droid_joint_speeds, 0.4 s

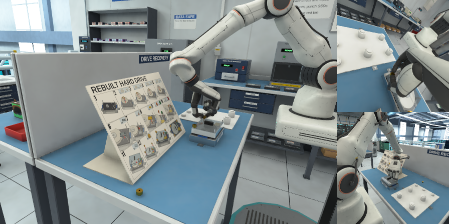R joints -30 39 91 -42 107 137, 485 181 54, -2 -3 -100, -74 -67 4, 1, tips 23 50 154, 27 82 156, 9 64 89, -14 60 80, -31 59 72. Torso joints 590. Base. Camera 218 1053 369, 45 -84 -31, -88 -48 4

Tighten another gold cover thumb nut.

[0.40, 0.04, -0.08, 0.85, -0.04, 1.07, 1.00, 0.000, 0.000, 0.000, 0.000, 0.000, 0.000, 0.000, 0.000, 0.000, 0.000, 0.000, 0.000, 0.000, 0.000, 0.000, 0.000, 0.000, 0.000, 0.000]
